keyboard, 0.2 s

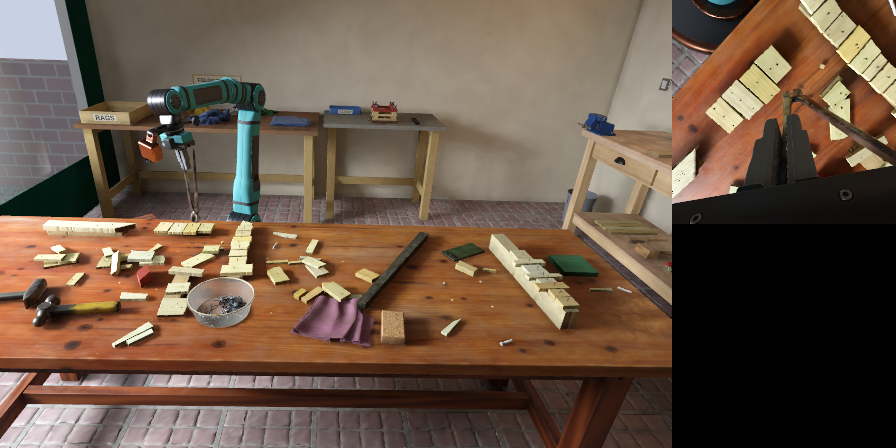R -513 481 1431, 16 98 9, 86 -9 -50, 7. Base. Camera 1543, 2 44 90, 100 -4 0

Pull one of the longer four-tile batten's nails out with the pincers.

> d1 w5 e12 x7
